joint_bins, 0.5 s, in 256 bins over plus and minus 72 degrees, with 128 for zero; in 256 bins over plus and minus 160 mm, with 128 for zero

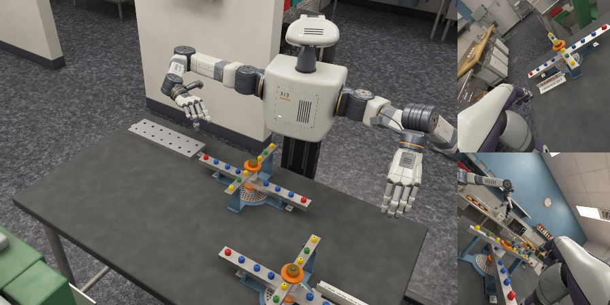R joints 96 107 -88 131 160 -34 -69, 397 -260 158, 42 58 -70, 37 59 72, 72, tips 15 -13 123, 15 106 124, 6 43 74, -10 40 66, -21 39 60. L joints 96 65 -59 96 78 -94 27, 557 383 211, 0 0 -100, -100 0 0, 96, tips 15 12 123, 21 -106 124, 4 -106 125, -13 -107 122, -28 -104 102. Torso joints 547. Base. Camera 1465 308 971, -73 -32 -61, -41 91 2

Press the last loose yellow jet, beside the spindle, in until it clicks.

153 149 94 132 129 126 113 192 128 128 128 128 128 128 128 128 128 128 128 128 128 128 128 128 128 128 128 128 128 128 255 128 128 128 128 128 128 128 128 128 128 128 128 128 128 128 128 128 128 128
